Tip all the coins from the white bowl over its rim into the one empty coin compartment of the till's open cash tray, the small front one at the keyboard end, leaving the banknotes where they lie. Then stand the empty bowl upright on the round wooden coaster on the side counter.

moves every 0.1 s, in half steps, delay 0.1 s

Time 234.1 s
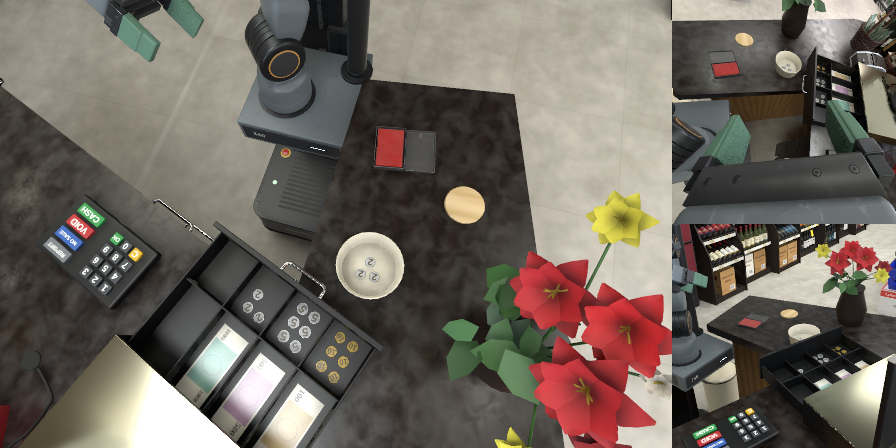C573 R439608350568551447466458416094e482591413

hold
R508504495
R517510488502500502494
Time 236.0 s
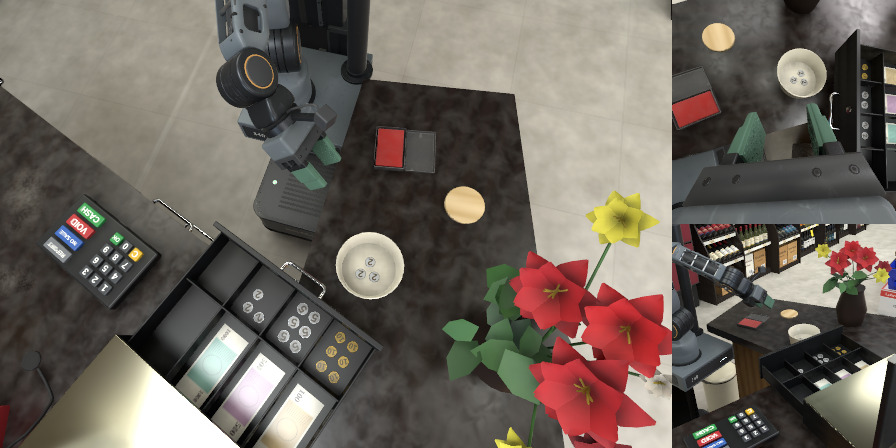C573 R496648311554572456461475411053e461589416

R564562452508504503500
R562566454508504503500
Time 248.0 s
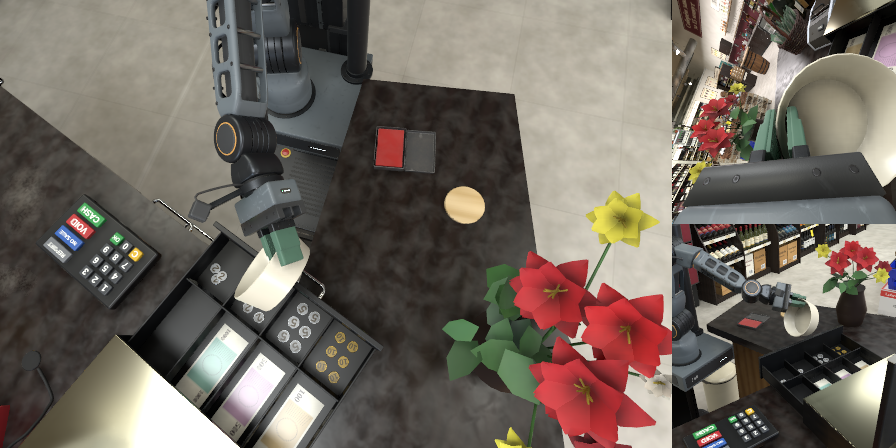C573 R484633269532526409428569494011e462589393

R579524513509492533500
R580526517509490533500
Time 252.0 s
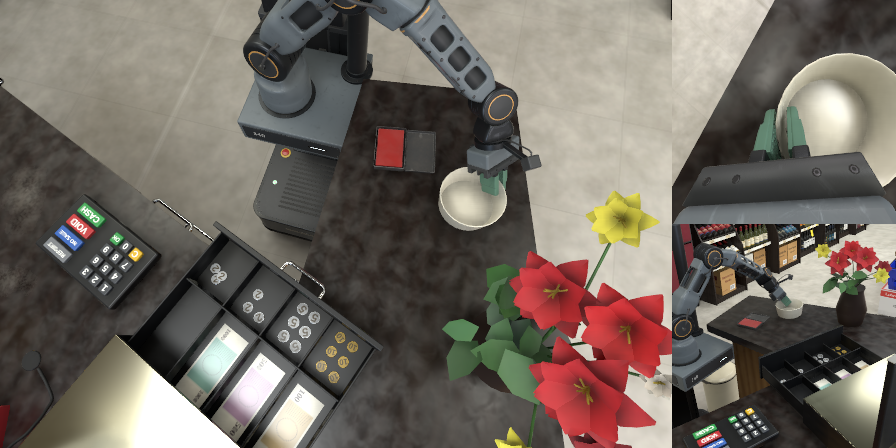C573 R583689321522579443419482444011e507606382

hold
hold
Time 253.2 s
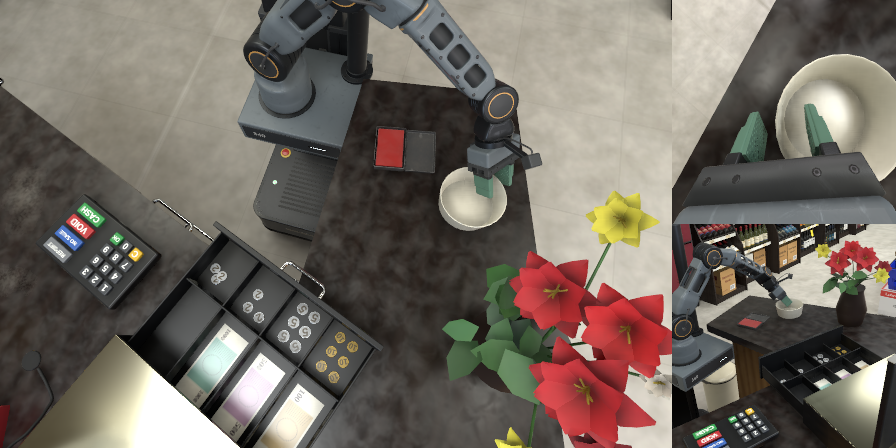C573 R583687322522579443419483444053e506605382

R490442523500500500531
R488434527
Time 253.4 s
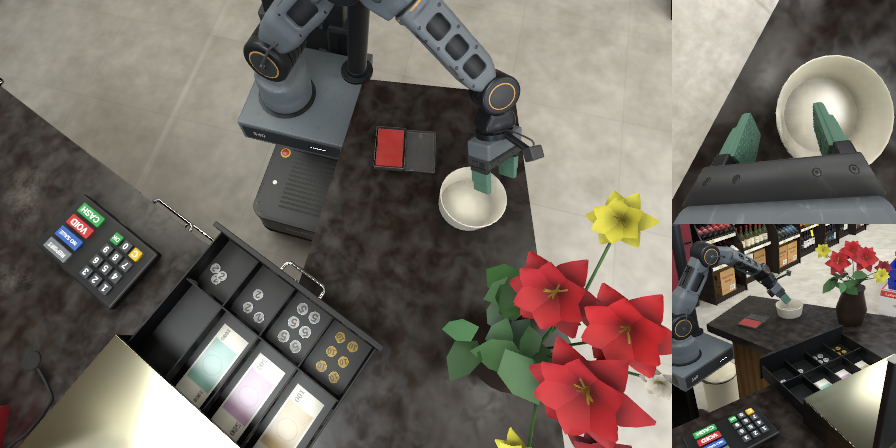C573 R582682324522579443418483445071e504603384

R489434529500500500519
R487432531
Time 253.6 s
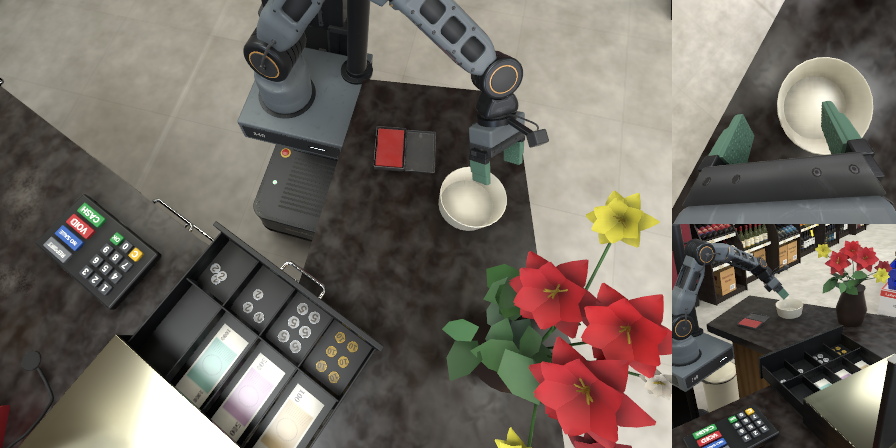C573 R581674327522579443418483445089e500600386

R487436531
R490452523
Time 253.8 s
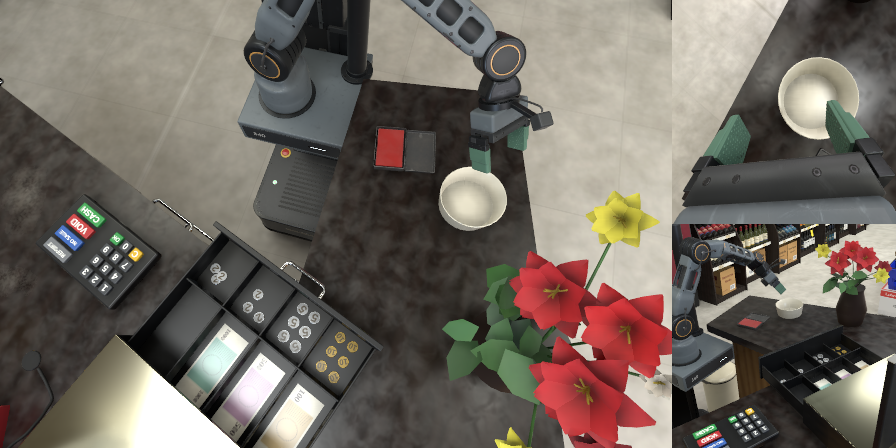C573 R580669330522579443418483445094e496597389

R495472514
R499488506
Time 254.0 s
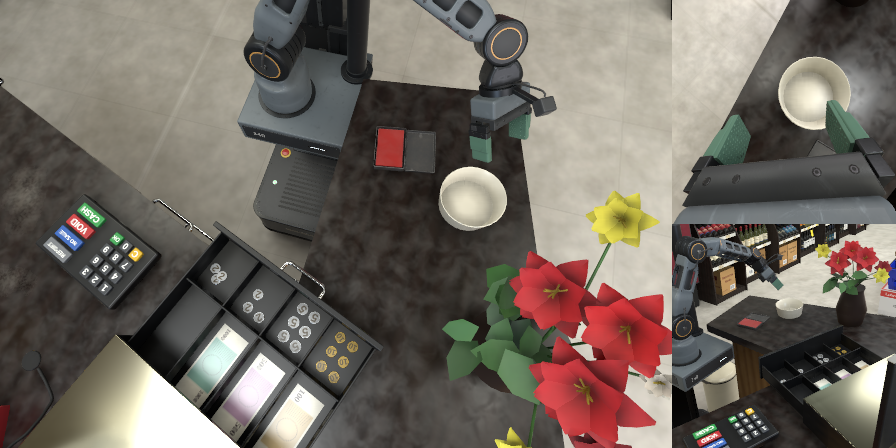C573 R579663333522579443418483445094e493595391

hold
hold
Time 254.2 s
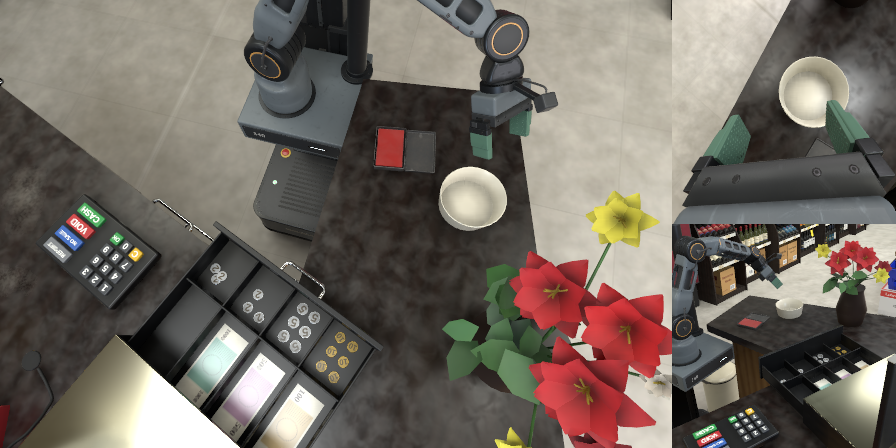C573 R578661333522579443418483445094e492595392

hold
hold
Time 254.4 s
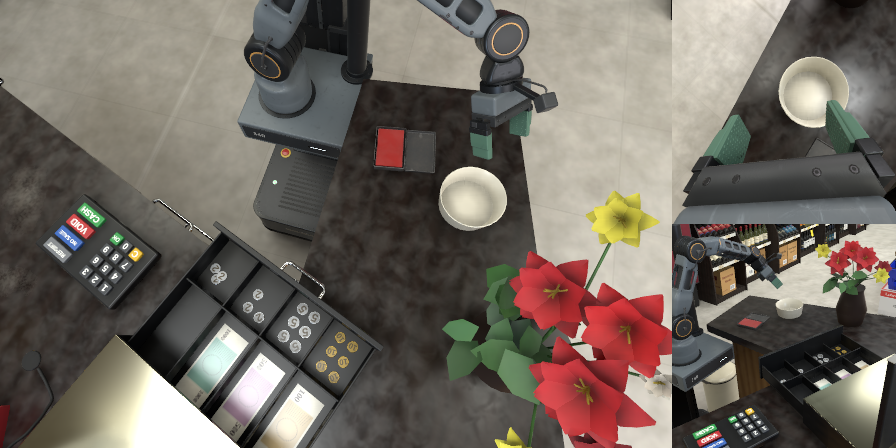C573 R578661333522579443418483445094e492595392

hold
R500502500
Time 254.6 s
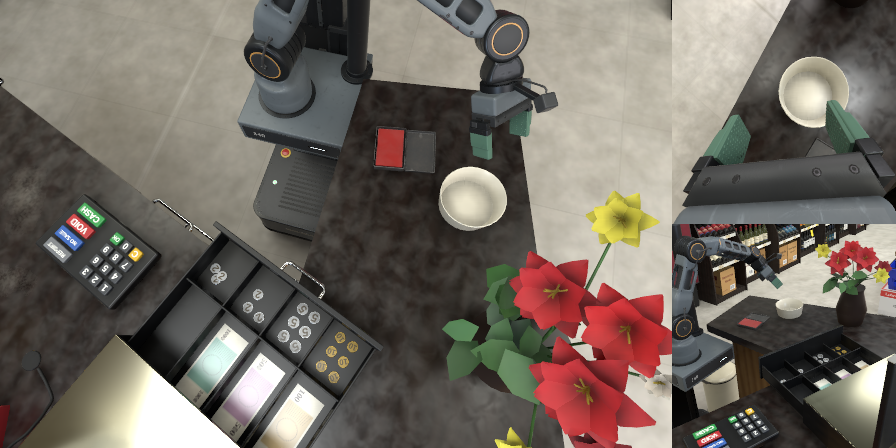C573 R578661333522579443418483445094e492595392

hold
hold
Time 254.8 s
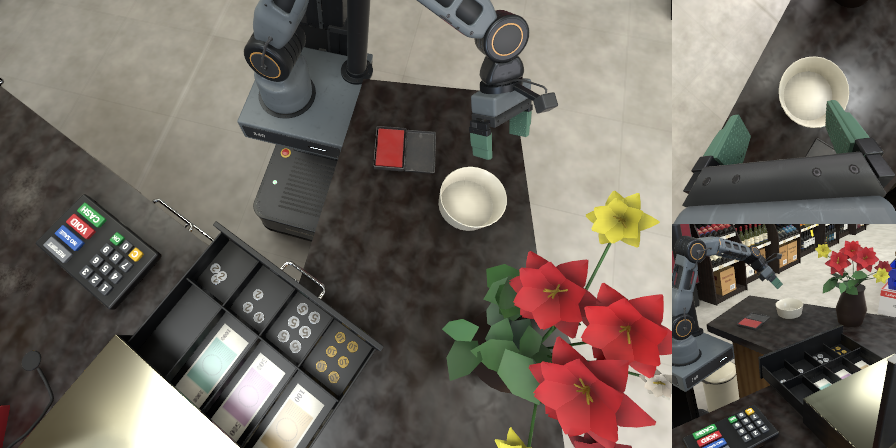C573 R578662333522579443418483445094e492595392

hold
hold
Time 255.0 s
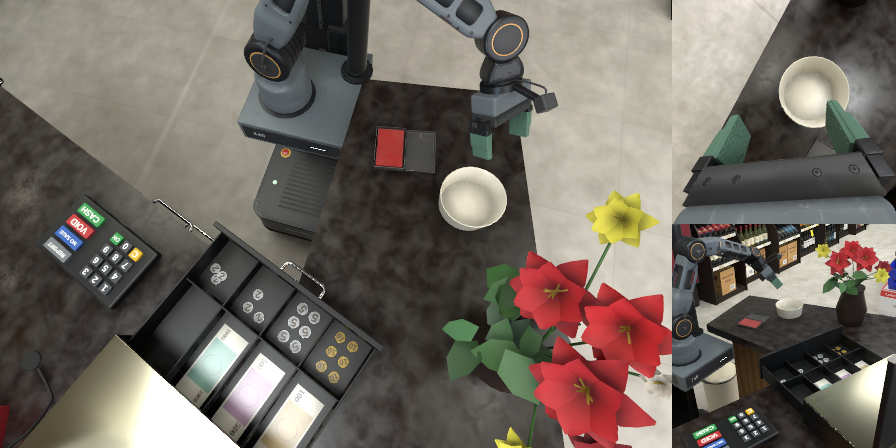C573 R578662333522579443418483445094e492595392

hold
hold
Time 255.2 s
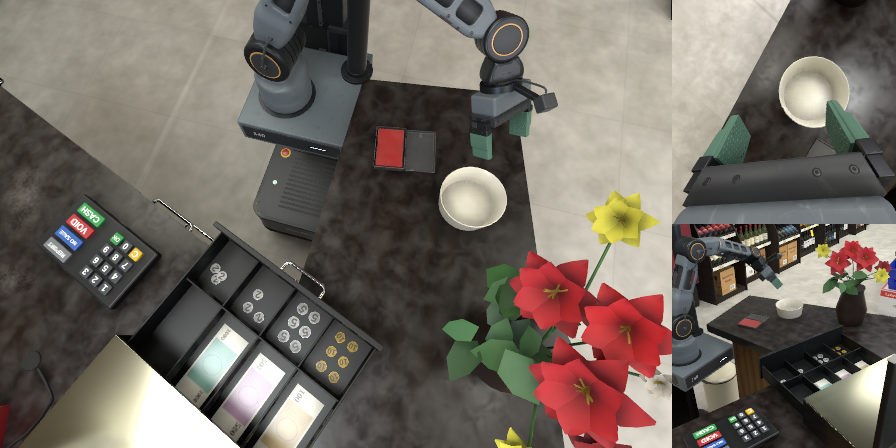C573 R578662333522579443418483445094e492595392

hold
hold
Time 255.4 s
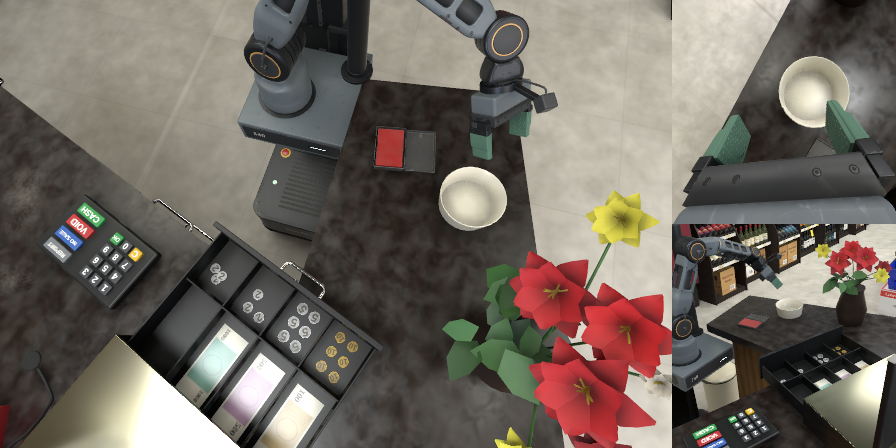C573 R578662333522579443418483445094e492595392

hold
hold
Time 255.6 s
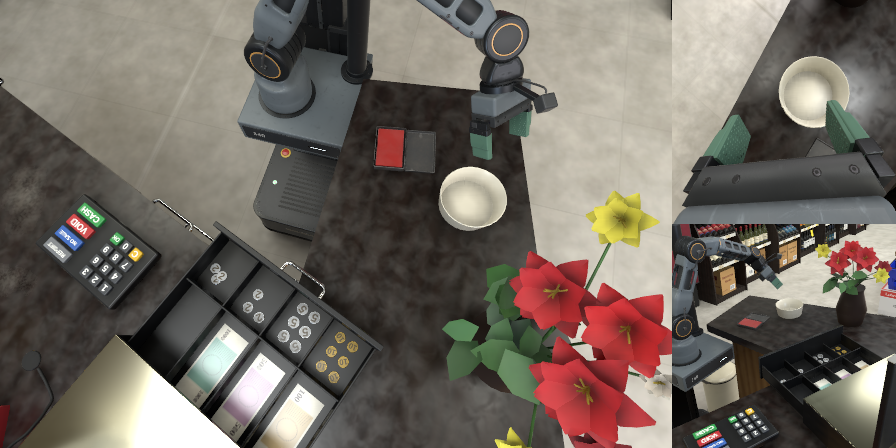C573 R578662333522579443418483445094e492595392

hold
hold
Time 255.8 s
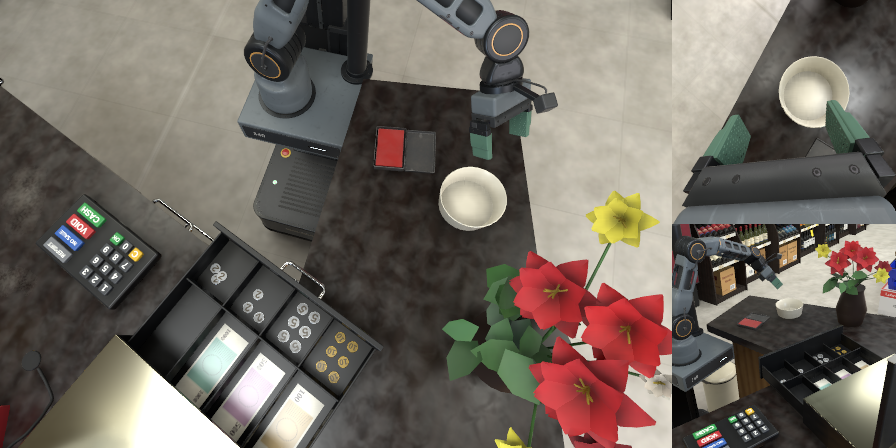C573 R578662333522579443418483445094e492595392

hold
hold
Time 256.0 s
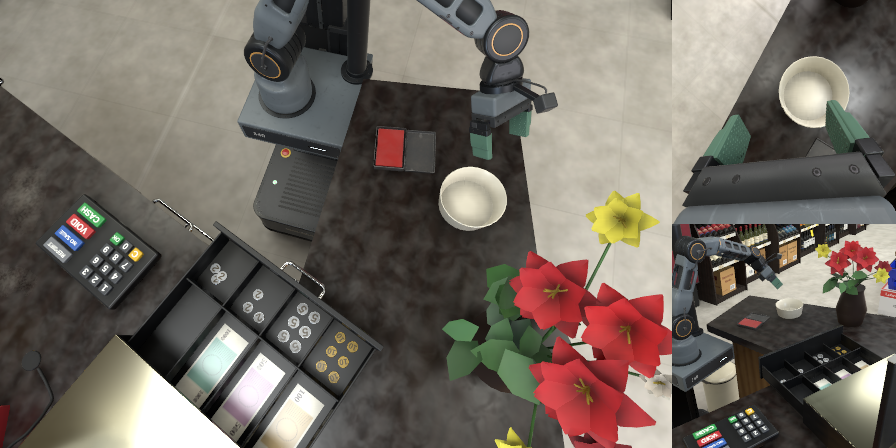C573 R578662333522579443418483445094e492595392

hold
hold
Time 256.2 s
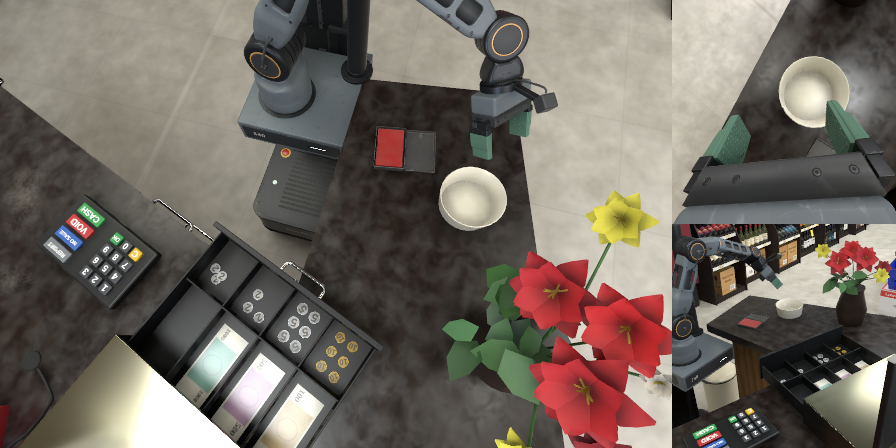C573 R578662333522579443418483445094e492595392

done
